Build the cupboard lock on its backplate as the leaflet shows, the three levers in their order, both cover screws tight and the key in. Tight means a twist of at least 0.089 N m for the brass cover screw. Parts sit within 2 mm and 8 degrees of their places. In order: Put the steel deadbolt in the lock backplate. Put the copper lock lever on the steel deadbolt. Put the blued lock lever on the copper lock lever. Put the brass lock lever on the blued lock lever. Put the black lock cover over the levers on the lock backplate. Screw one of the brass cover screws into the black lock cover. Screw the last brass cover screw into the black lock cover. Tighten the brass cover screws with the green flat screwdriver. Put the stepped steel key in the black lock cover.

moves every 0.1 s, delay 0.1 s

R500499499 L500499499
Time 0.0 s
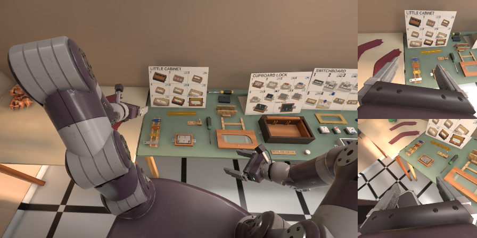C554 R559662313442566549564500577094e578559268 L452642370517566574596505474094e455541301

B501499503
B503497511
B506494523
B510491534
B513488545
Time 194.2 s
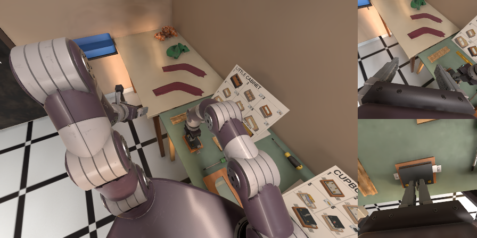C554 R521703362500600501542501409014e535594317 L452643370517566573596505474094e455542301

hold
hold
R501495498
R501490498
R501488499
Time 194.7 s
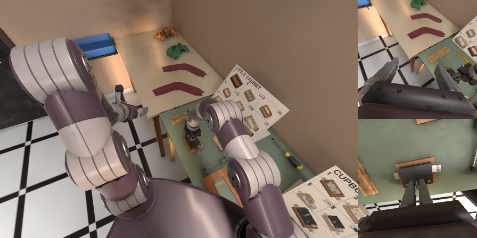C554 R521701362500600502542502409014e535592317 L452643370517566573596505474094e455542301

R501488499
R501483498
R501479497501500500536
R502476493505500502500
R503473489510500503500
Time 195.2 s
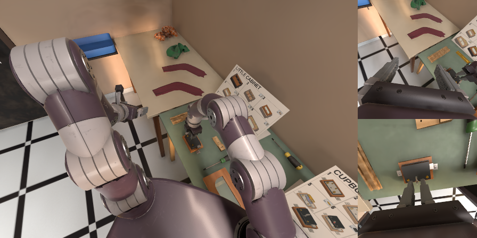C554 R521692361499600505542505409049e536583314 L452643370517566573596505474094e455542301

R504470486515500505500
R505468484517500505500
R506468483516500505500
R505470484515500505500
R504477488511500504500
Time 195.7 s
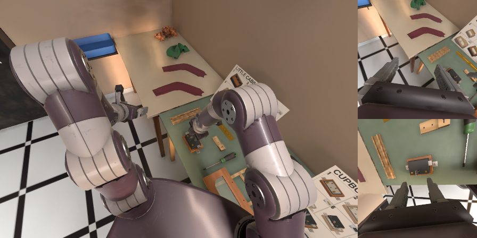C554 R524675354490593534539535415050e540562300 L452643370517566573596505474094e455542301

R503485491507500502500
R502491494504500501500
R501494497503500501500
hold
hold
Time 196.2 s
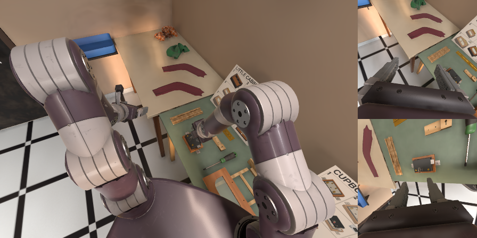C554 R524671351487590542538543419050e541558296 L452643370517566573596505474094e455542301

hold
hold
hold
hold
hold
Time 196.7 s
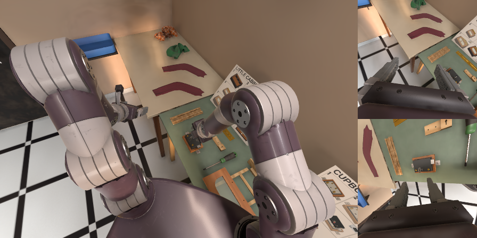C554 R524671351487590542538543418050e541558296 L452643370517566573596505474094e455542301

hold
hold
